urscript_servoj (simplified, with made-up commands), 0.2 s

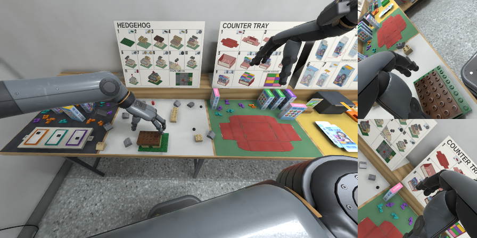R joints 94 135 -74 119 -68 71 -173, 400 -377 306, 0 0 -100, 100 1 0, 96, tips 17 -13 122, 29 106 123, 6 107 125, -18 107 121. L joints 89 66 -83 122 123 -54 -42, 429 36 85, -4 8 -100, 27 96 6, 96, tips 17 13 122, 29 -106 123, 6 -107 125, -13 -40 66. Torso joints 528. Head -14 51. Camera 125 -19 497, 61 -15 -77, -24 -97 0
right: servoj([1.6469, 2.3535, -1.2829, 2.0751, -1.1903, 1.2335, -3.0108])
right: rq_move(0)
right: set_thumb([0.017, -0.013, 0.122])
right: set_index([0.029, 0.106, 0.123])
right: set_middle([0.006, 0.107, 0.125])
right: set_ring([-0.018, 0.107, 0.121])
left: servoj([1.5606, 1.1603, -1.4568, 2.1308, 2.1453, -0.9415, -0.7315])
left: rq_move(0)
left: set_thumb([0.017, 0.013, 0.122])
left: set_index([0.029, -0.106, 0.123])
left: set_middle([0.006, -0.107, 0.125])
left: set_ring([-0.013, -0.040, 0.066])
set_torso([0.528])
set_head([-0.2464, 0.8844])

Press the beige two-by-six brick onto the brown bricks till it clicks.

right: servoj([1.6464, 2.3525, -1.2831, 2.0746, -1.1909, 1.2331, -3.0106])
left: servoj([1.5769, 1.1602, -1.4662, 2.1264, 2.1604, -0.9410, -0.7362])
left: rq_move(1)
left: set_middle([0.006, -0.108, 0.125])
left: set_ring([-0.013, -0.040, 0.067])
